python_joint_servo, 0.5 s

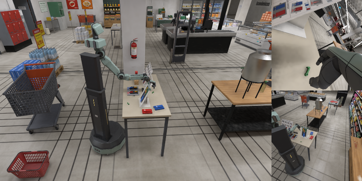R joints 55 30 59 8 -50 -39, 503 -564 937, -12 -26 -96, 91 -41 -1, 33, tips 20 20 149, 20 92 150, 8 52 89, -13 48 80. Torso joints 823. Base. Camera -1421 -1208 2133, 77 37 -52, 43 -90 0
arm.servo_j([0.958, 0.525, 1.034, 0.143, -0.881, -0.689])
arm.gripper.move(0.033)
arm.move_thumb(0.020, 0.020, 0.149)
arm.move_index(0.020, 0.092, 0.150)
arm.move_middle(0.008, 0.052, 0.089)
arm.move_ring(-0.013, 0.048, 0.080)
torso.move(0.823)
base.move(0.000, 0.000, 0.000)

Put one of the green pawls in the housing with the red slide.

arm.servo_j([0.968, 0.573, 0.867, 0.207, -0.751, -0.815])
arm.move_middle(0.008, 0.052, 0.090)
arm.move_ring(-0.013, 0.048, 0.079)
